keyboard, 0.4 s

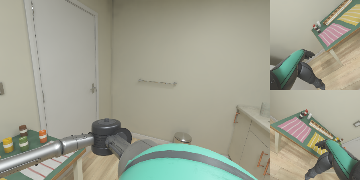R -408 395 141, 0 100 0, -94 0 34, 96, tips 15 -12 123, 21 106 124, 4 106 125, -13 107 122, -28 104 102. L -494 411 -245, 0 100 0, 94 0 -34, 96, tips 15 12 123, 21 -106 124, 4 -106 125, -13 -107 122, -28 -104 102. Base. Head -70 12. Camera 626, 1 23 97, 100 -5 0

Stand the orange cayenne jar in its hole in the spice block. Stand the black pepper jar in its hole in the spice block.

B 75 -78 -0.1
